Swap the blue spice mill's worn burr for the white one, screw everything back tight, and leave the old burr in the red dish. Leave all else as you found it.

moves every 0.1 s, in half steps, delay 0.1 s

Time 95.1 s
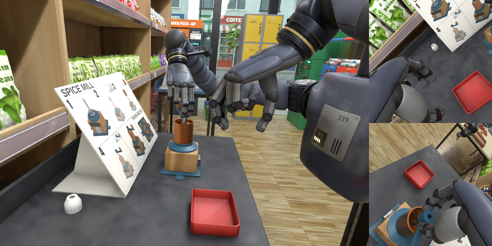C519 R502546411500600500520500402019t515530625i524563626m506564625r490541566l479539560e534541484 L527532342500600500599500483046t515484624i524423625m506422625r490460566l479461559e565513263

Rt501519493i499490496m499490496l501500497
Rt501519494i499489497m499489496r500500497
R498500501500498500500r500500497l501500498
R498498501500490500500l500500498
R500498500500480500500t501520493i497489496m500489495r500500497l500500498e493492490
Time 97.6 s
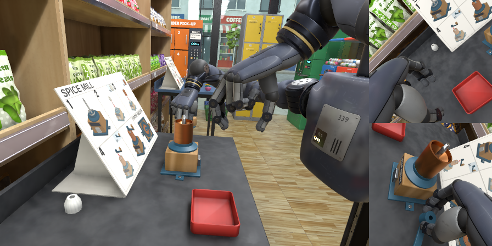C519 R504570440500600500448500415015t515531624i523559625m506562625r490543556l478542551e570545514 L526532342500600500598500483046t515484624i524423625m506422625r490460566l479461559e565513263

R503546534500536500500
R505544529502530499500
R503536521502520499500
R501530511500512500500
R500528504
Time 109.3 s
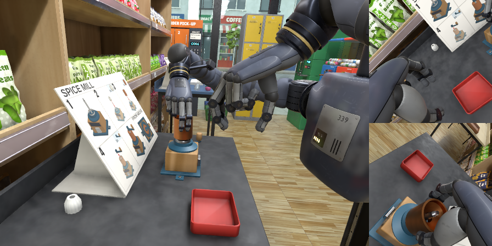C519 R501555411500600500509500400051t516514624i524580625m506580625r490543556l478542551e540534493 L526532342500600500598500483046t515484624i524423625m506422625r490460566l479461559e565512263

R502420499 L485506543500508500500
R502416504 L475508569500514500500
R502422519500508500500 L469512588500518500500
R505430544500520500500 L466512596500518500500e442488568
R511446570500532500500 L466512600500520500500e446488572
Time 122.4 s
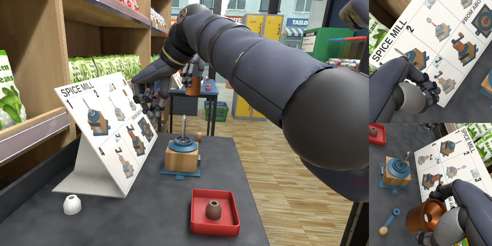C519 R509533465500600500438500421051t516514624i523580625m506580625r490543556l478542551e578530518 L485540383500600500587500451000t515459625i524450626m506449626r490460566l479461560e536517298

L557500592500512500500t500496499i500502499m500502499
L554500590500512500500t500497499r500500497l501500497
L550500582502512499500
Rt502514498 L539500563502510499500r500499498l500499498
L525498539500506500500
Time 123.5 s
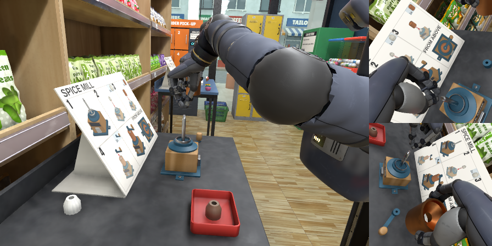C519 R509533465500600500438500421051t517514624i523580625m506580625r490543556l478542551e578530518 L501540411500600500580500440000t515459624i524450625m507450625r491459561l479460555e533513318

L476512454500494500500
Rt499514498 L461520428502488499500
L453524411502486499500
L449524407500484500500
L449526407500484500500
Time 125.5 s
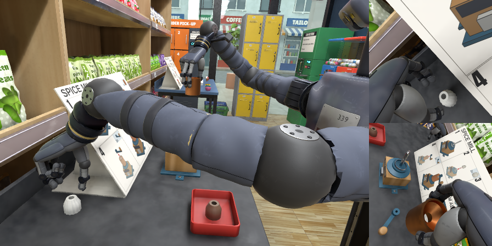C519 R509533465500600500438500421051t516514624i523580625m506580625r490543556l478542551e578530518 L440575354501600500599499483045t515483624i524423625m507423625r490460566l479460558e531534307

hold
L501498502
hold
L501498502
L501496502
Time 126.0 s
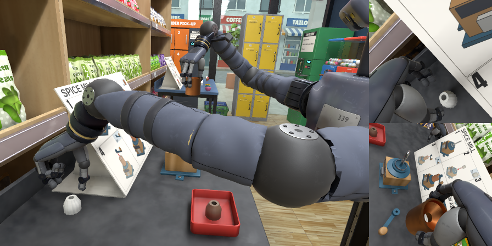C519 R509533465500600500438500421051t516514624i523580625m506580625r490543556l478542551e578530518 L440575354500600500599500484046t515484625i524422625m507422625r490460566l478461559e531534307

hold
hold
hold
L501528502
L502554504t500495500i500504500m500504500
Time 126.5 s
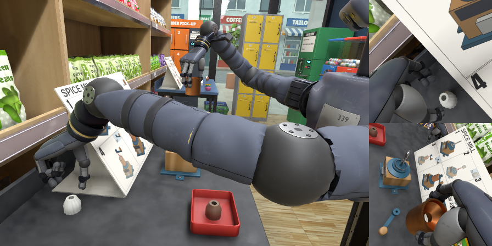C519 R510533465500600500438500421051t516514624i523580625m506580625r490543556l478542551e578530518 L440576355500600500599500484046t515484625i524422625m507422625r490460566l478461559e531534307

L501560502t500494500m500505500
L500548500i500504500m500505500
L500530500t500495500i500504500m500505500
L500512500t500495500i500504500m500505500
R502498499 L500502500t500495500i500504500m500505500
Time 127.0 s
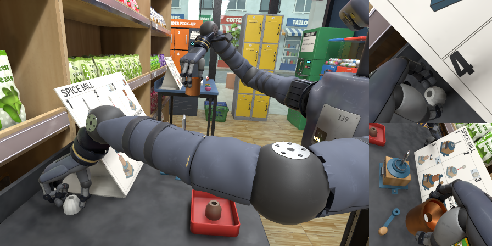C519 R509533465500600500438500421051t516514624i523580625m506580625r490543556l478542551e578530518 L440587355500600500599500484034t515478625i524428625m507429625r490460566l478461559e531540307

Lt500495500i500504500m500505500
Lt500500499i500504501m499500500
Li500504500
Lt500494499i500501500m500503499
Lt501485498i499503499m500507498r500499498l501500499
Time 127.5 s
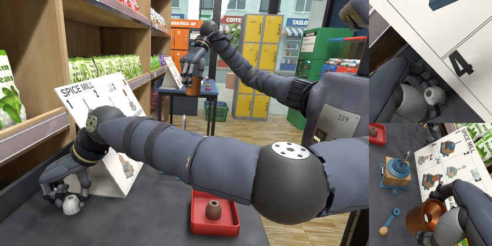C519 R510533465500600500438500421051t516514624i523580625m506580625r490543556l478542551e578530518 L440587355500600500599500484030t515477624i524433626m506431626r490460566l478461559e531540307

L502500499t501483497i499503499m500508498r500500497l501500497
Li499505498
Li499506498m500509497r500500497
L500492500r500500497l501500498
L500484500t501485496i499507499m500510497l501499498
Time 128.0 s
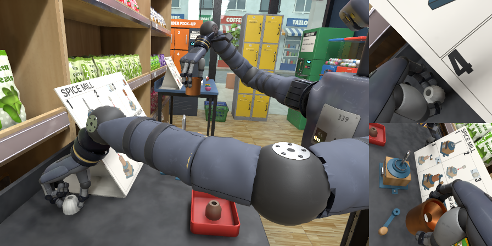C519 R510533465500600500438500421051t516514624i523580625m506580625r490543556l478542551e578530518 L440587355500600500599500484027t515474625i523432625m506431626r491460562l479461556e531540307

L500470500r500500497l500499498
L502458499l500500498
L502454499t501483495r499500497l500500498
L500460500t501481495i499508498m499511496r499499498l500499498
L500474500t501480494i499509497
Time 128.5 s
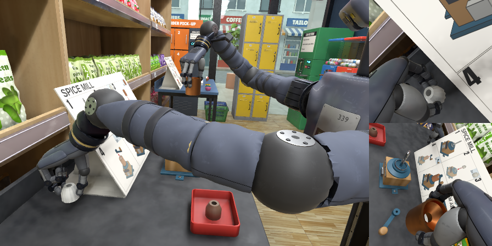C519 R510533465500600500438500421051t516514624i523580625m506580625r490543556l478542551e578530518 L440578355500600500599500484027t515474625i523432626m506431626r490460558l479460553e531536307

Lr500499499l500499499
Lm500512496r500499499l500499499
Li499508498
hold
Lr500499499
L501500497
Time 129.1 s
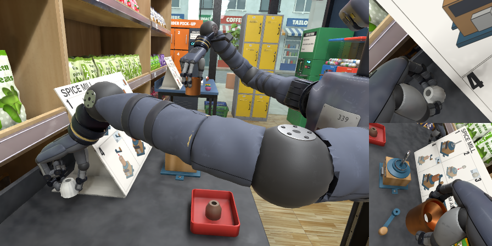C519 R510533465500600500438500421051t516514624i523580625m506580625r490543556l478542551e578530518 L440576355500600500599500484026t515473625i523432625m506432626r490459557l478458551e531534307

hold
hold
hold
L514474498500502500500
L532448493500506500500
L555430489500510500500
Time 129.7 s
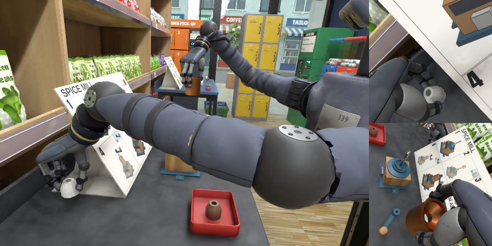C519 R509533465500600500438500421051t516514624i523580625m506580625r490543556l478542551e578530518 L441575355500600500599500483026t515473625i523432625m506432626r490458556l478458551e532533306

L571428491502514499500
L579428498502514499500
L581434512500516500500
L581440530499516498500
L580448546499516498500
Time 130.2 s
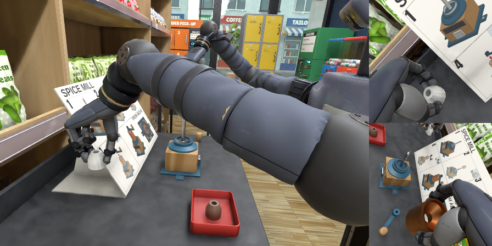C519 R510533465500600500438500421051t516514624i523580625m506580625r490543556l478542551e578530518 L459556355499600500596501472026t515473625i523432625m506432626r490458556l478458551e538526291

L574460562499518498500
L567470575501516497500
L560478584502516499500
L557482588500516500500
L556484589499514498500
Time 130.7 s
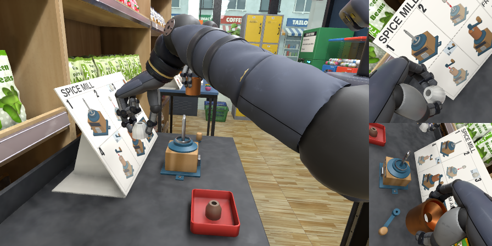C519 R510533465500600500438500421051t516514624i523580625m506580625r490543556l478542551e578530518 L478546372499600500590501457026t515473625i523432625m506432626r490458556l478458551e538520293

L556484589500514500500
L556486589500514500500
L556488589502514499500
L552486586502514499500
L549486579500512500500t500481495r500499500
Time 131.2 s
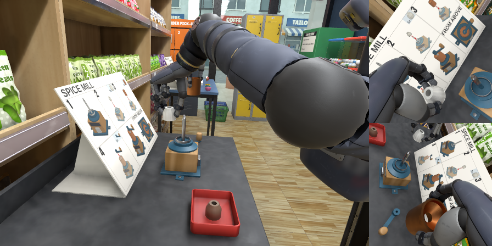C519 R510533465500600500438500421051t516514624i523580625m506580625r490543556l478542551e578530518 L495542399500600500583500444026t515473625i523432625m506432626r490458556l478458551e534514311

L537490558500508500500
L524494537500506500500
L510496515
hold
hold
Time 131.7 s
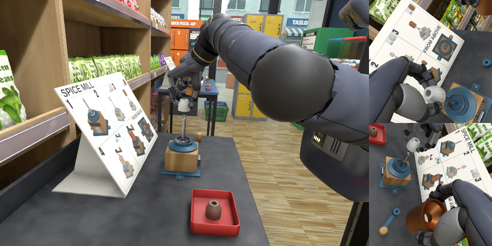C519 R510533465500600500438500421051t516514624i523580625m506580625r490543556l478542551e578530518 L501540410500600500580500440026t515474625i523433625m506432626r490457556l478458551e533512318

L502498499
hold
hold
L502512499
L503524501
L502528499
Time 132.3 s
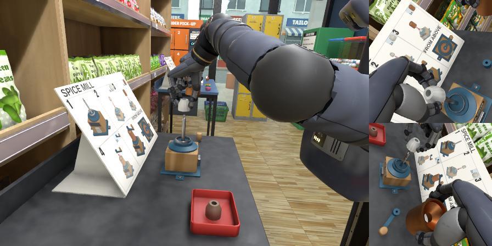C519 R510533465500600500438500421051t516514624i523580625m506580625r490543556l478542551e578530518 L502541410500600500580500440026t515474625i523433625m506432626r490457556l478458551e533512318

L502526499
L502526499
L502530499
L500542500
L499556498
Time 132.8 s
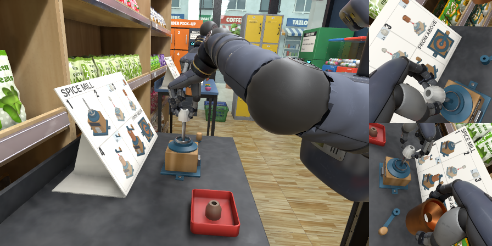C519 R510533465500600500438500421051t516514624i523580625m506580625r490543556l478542551e578530518 L502549411500600500580500440026t515474625i523433625m506432626r490457556l478458551e532516317

L501560497
L500554500
L500540500
L502528499e497524495
hold
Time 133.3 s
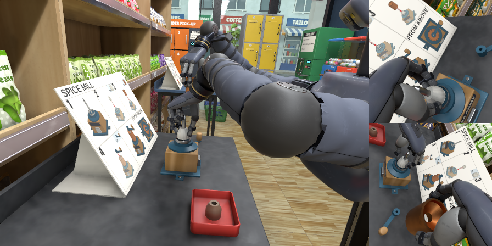C519 R510533465500600500438500421051t516514624i523580625m506580625r490543556l478542551e578530518 L502563411500600500580500440026t515474625i523433625m506432626r490457556l478458551e531523315

L500502500
L500500500
hold
Lt501485496i500506498m500509496
Lt500495499i500502500m500503499
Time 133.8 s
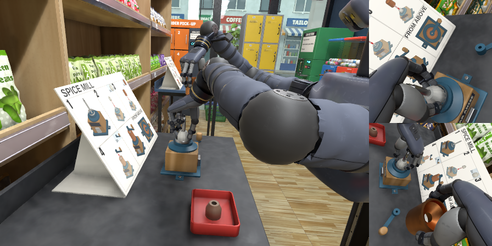C519 R510533465500600500438500421051t516514624i523580625m506580625r490543556l478542551e578530518 L502565411500600500580500440026t515474625i523433625m506432626r490457556l478458551e530525315

L499492498t500501500i500499500m500499500
L500470500t500502500i499498500m500498500
L502446499t500503500i499497500m500497500
L502426499t500504500i500496500m500496500
R500498496 L503418496t500507500i500494500m500494500r500501502l501502502
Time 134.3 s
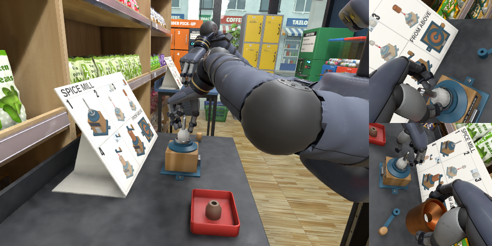C519 R509533465500600500438500421051t516514624i523580625m506580625r490543556l478542551e578530518 L502557410500600500580500440032t515477625i523430625m506429626r490457556l478458551e531522316

R499498479 L507422483500498500500r500502506l501503503
R494498454 L514436464500494500500t500502499i500498500m500499499r500501504l500502505
R489498426502502499500 L524470435500488500500t500508499i500491500m500492499r500501503
R487498402 L534502413500484500500t500514500i500486500m500486500r500500502l500500502
R484496392500502500500e439478469 L538518402502484499500i500487500l500500502
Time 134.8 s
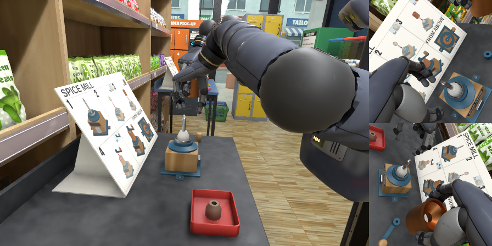C519 R508533453500600500438500422051t516514624i523580625m506580625r490543556l478542551e573529516 L506542401500600500583500445049t515485624i523421625m506421625r490459561l478461556e534513311

R483496391e440476467 L539520401500484500500r500500502
R486498391499502503500 L540520403499484498500r500500502
R487500393 L540520403499482498500l501500502
R485498394500502500500 L540522403499482498500r500500502
R486502400 L538522404499484498500
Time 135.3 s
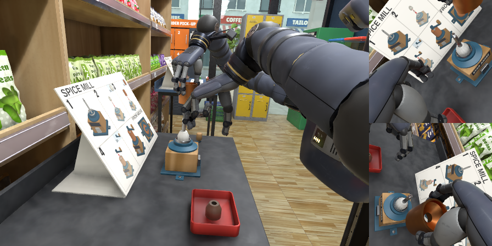C519 R504533424500600500437500423051t516514624i523580625m506580625r490543556l478542551e555523505 L517547374499600501591501459071t515496625i523411625m506410626r490459564l479461558e542516287

R490516427500502500500 L537520409499484498500l500500501
R495532462e485502487 L535516419498486501500r500501501
R499550489498502501500 L527510445498490501500
R500562500 L516506468499494498500
R499568503498502501500 L506504484
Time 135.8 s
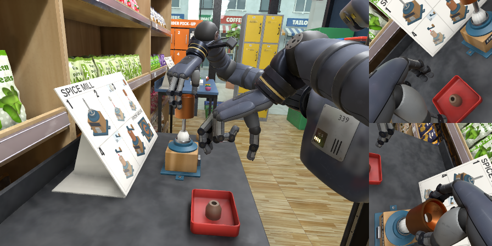C519 R502544410500600500435500424051t516514624i523580625m506580625r490543556l478542551e546524498 L526552353499600501596501471071t515497625i523411625m506410626r490460566l479461560e557521267

R498566501
R500552500
R503538501
R501528502
R500520500500504500500
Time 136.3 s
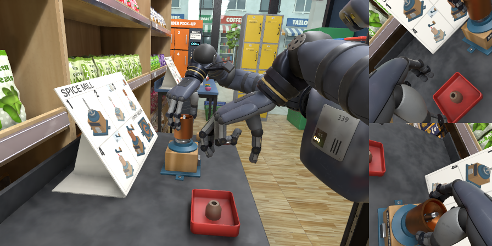C519 R502556410500600500435500424051t516514624i523580625m506580625r490543556l478542551e548530500 L526552352500600500596500471071t515497625i523411625m506410626r490460566l479461560e558521266

R500510500500518500500
R500502500500536500500e498486496
R498502501502564499500
R498502501502588499500
R498502501502602499500
